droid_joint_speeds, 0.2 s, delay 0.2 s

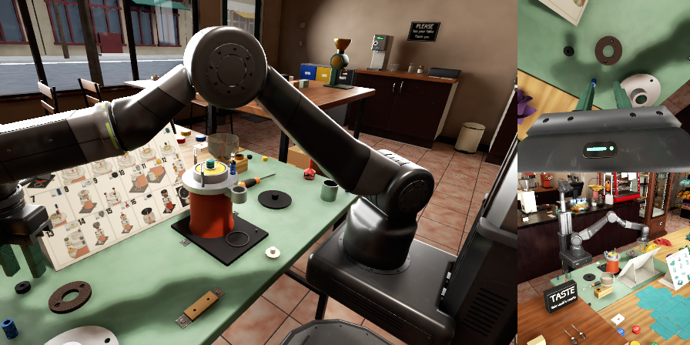R joints -59 65 37 0 79 110, 485 572 131, 0 -1 -100, -78 -62 1, 36. Torso joints 407. Base. Camera -53 606 515, 56 -71 -43, -77 -64 5

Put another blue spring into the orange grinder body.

[-0.02, 0.23, -0.28, 0.02, 0.06, -0.12, 0.67, 0.000, 0.000, 0.000, 0.00]
